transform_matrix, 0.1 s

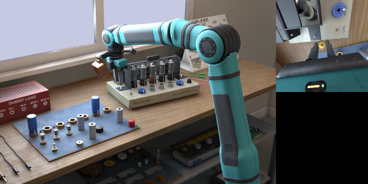R 767 -101 107, -3 -11 -99, -97 25 0, 25. Camera -352 1100 762, 59 -70 -40, -76 -64 1
matrix: -0.252 -0.967 -0.031 0.767 -0.961 0.254 -0.109 -0.101 0.113 0.002 -0.994 0.107; gripper: 0.025

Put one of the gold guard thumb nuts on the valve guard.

matrix: -0.159 -0.987 -0.023 0.783 -0.980 0.160 -0.119 -0.129 0.121 0.004 -0.993 0.098; gripper: 0.000
